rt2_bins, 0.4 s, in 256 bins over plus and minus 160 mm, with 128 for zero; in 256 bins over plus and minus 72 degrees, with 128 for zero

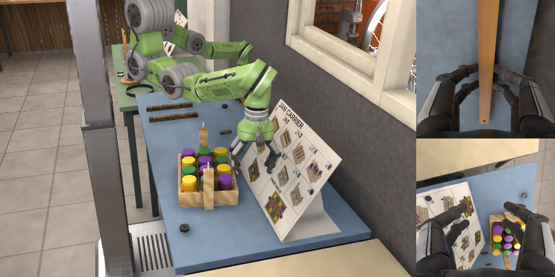R 296 -569 240, 0 0 -100, -98 18 0, 65, tips 18 -41 146, 18 41 146, -18 40 146, -18 -41 146. L 577 377 14, 0 0 -100, 100 -6 0, 21, tips 18 19 146, 18 -18 146, -18 -18 146, -18 19 146. Base. Camera -41 -1448 841, 20 85 -48, 97 -24 -1

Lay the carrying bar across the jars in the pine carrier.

0 128 128 128 128 128 128 121 128 128 128 128 128 128 128 128 128 128 128 128 128 128 135 128 128 128 246 128 118 122 128 140 119 128 140 120 128 116 119 128 128 128
